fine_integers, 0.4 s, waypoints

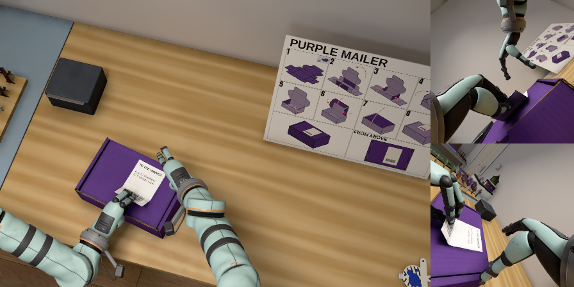R 605 -89 137, 24 29 -93, 59 72 38, 81, tips 13 -11 103, 17 88 105, 4 90 105. L 524 -22 103, 77 -5 -64, -64 4 -77, 0, tips 13 -34 104, 17 -41 105, 6 -41 105. Base. Camera 236 -365 1346, 36 16 -92, 38 -92 -1
60468,-8889,13669,9948,27881,5429,8060,1276,-1093,10284,1734,8760,10474,359,8967,10529,52425,-2153,10312,-16484,17635,-8258,0,1280,-3361,10390,1736,-4107,10504,559,-4141,10532,0,0,0

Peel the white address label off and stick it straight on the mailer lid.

60471,-8877,13669,9948,27882,5428,8060,1278,-1089,10285,1734,8831,10471,360,8908,10481,52411,-2175,10143,-16492,17640,-8239,0,1472,-5053,9693,1636,-2888,9998,461,-3348,10034,13,-3,0
